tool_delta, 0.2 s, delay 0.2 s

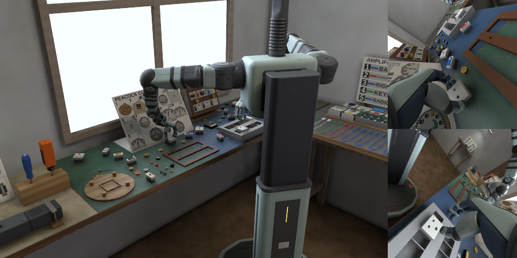R 248 686 1715, 0 100 0, -73 0 -68, 25, tips 12 20 105, 20 58 106, 6 58 106, -8 34 56. L -140 761 1636, 0 100 0, -65 0 -76, 39, tips 13 -14 104, 20 -65 105, 5 -66 105, -8 -34 52. Base. Camera 800, -1 40 92, 100 2 0

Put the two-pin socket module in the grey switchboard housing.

R500500500500500500501t500500500i500500500m500501500r500500500 L500500440500500500485t502475494i498513498m499514497r500500497 B500500500
